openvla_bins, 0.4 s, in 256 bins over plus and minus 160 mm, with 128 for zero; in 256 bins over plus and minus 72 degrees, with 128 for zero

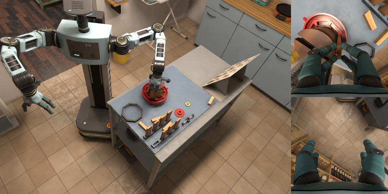R -554 57 1077, -9 59 80, 99 10 4, 112, tips 19 -66 131, 19 66 131, -19 66 131, -19 -66 131. L 64 -59 1430, -7 58 81, -28 76 -58, 6, tips 19 10 131, 19 -13 131, -19 -11 131, -19 11 131. Base. Camera 1285, 9 -60 -80

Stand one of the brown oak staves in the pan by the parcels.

128 128 128 128 128 128 255 128 128 128 128 128 128 128 128 128 128 128 128 128 128 128 128 128 128 46 128 141 130 128 111 133 128 112 132 128 144 132 128 128 128
